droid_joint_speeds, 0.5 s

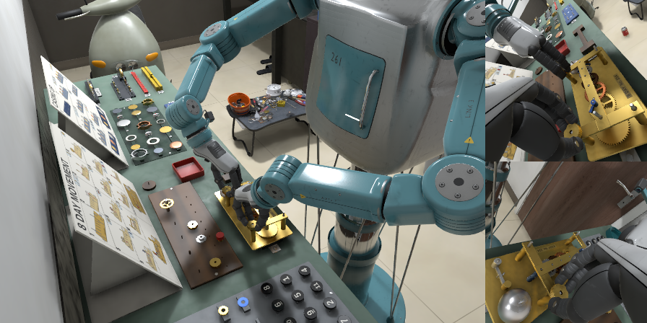R joints 63 27 -85 76 103 -63 -77, 414 -69 82, 0 0 -100, -42 91 0, 17, tips 16 31 124, 24 63 125, 6 63 125. L joints 57 38 -83 98 71 -44 -19, 413 75 83, 0 1 -100, -27 96 1, 17, tips 15 -30 124, 23 -62 125, 6 -63 125. Torso joints 432. Base. Camera 692 640 717, -34 -73 -59, -89 45 -4

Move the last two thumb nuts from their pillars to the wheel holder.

[0.21, -0.74, -0.28, -0.98, 0.02, -1.02, -1.75, 0.98, 0.000, 0.000, 0.000, 0.000, 0.000, 0.000, 0.000, 0.000, 0.000, -0.83, -0.34, 0.70, 0.42, -1.90, -1.05, 2.16, 0.98, 0.000, 0.000, 0.000, 0.000, 0.000, 0.000, 0.000, 0.000, 0.000, 0.003, 0.000, 0.000, 0.000]
